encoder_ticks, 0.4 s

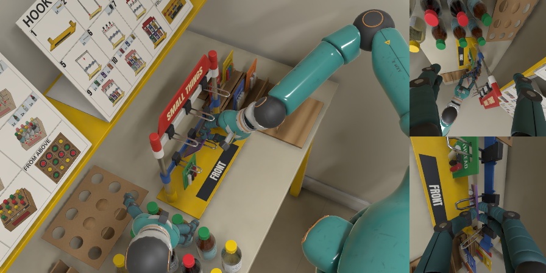R joints 83 71 -82 121 43 -59 83, 535 -200 152, 66 9 -74, 75 2 66, 0, tips 0 -8 145, 12 7 146, -12 7 146. L joints 88 72 -60 116 -84 57 67, 481 94 303, 36 -54 -76, 93 12 35, 126, tips 0 75 145, 12 -74 147, -12 -74 147. Torso joints 481. Base. Camera 171 353 1208, 30 -44 -85, -88 -48 -6
2988,2856,1110,3425,2541,1379,2991,0,0,-8,145,12,7,146,-12,7,146,3047,2872,1364,3370,1088,2694,2810,126,0,75,145,12,-74,147,-12,-74,147,481,0,0,2048

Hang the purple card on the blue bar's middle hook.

2989,2856,1110,3425,2541,1379,2991,5,0,-12,146,12,11,147,-12,11,147,3047,2872,1364,3370,1088,2693,2810,126,0,75,145,12,-74,147,-12,-74,147,481,0,0,2048
